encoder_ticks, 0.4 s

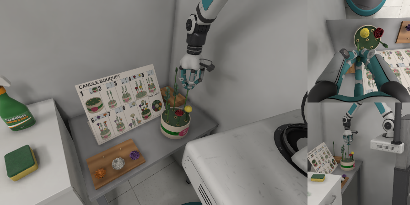R joints 4 28 113 1 44 -52, 524 -24 258, -8 2 -100, 67 74 -4, 6, tips 0 -13 147, 11 -4 147, 6 8 147, -6 8 147, -11 -4 147. Torso joints 797. Camera 20 334 628, 73 -27 -62, -33 -94 2
2088,2362,3337,2060,2544,1457,6,0,-13,147,11,-4,147,6,8,147,-6,8,147,-11,-4,147,797

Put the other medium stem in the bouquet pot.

2083,2383,3327,2051,2544,1468,7,0,5,136,-14,3,129,-9,-14,129,7,-11,130,14,3,130,798
